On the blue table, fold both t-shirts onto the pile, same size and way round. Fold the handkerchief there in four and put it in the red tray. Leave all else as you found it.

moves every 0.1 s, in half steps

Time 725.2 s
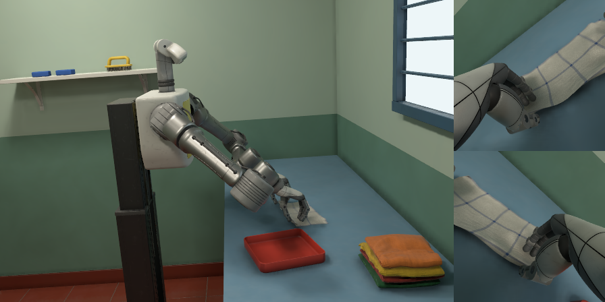C513 R555665660504600501599496516026t515530634i525572635m506572635r489573632e511605568 L548666713504600501401504488025t515470634i525428636m506429635r489428631e503614796

R488496497500500508500t499491500i500509500m500509500r500509500 L488496497500500508500t499509500i500491500m500491500r500491500
R484498497500500504500i500507500 L484498497
R480496497 L480498499
R478496499 L478496499
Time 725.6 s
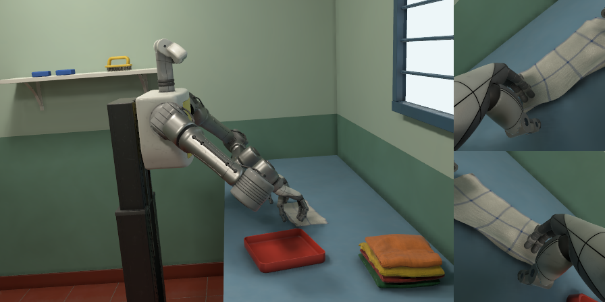C513 R552665659500600501599500516043t514521634i525581635m506581635r489581632e510604568 L545665712500600501401501488042t514478634i525420636m506420635r489419631e503614796

R480494499 L480494497t500501500
R482492499 L482492497
R484488497 L484488497
R486482497 L486482499
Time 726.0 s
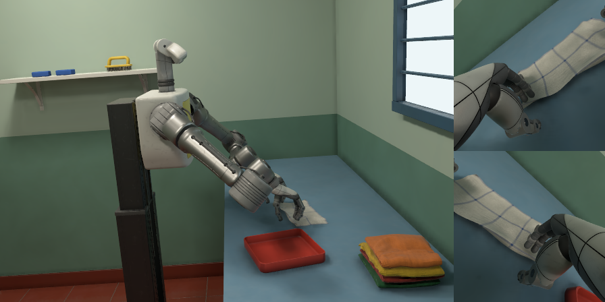C513 R548663659500600501599500516044t514521634i525581635m506581635r489582632e509605567 L541664712500600501401501488043t514479634i525420636m506420635r489419631e502615796

R490476499 L490476499e510490501
R494474500 L494472500
R496478500 L496478500
hold
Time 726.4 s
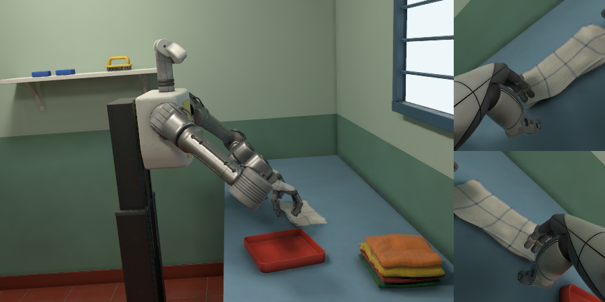C513 R547659658500600500599500516044t514521634i525581635m506581635r489582632e510603566 L540659711500600500401501488043t514479634i525420636m506420635r489419631e503613796

hold
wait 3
L500500500
hold
hold
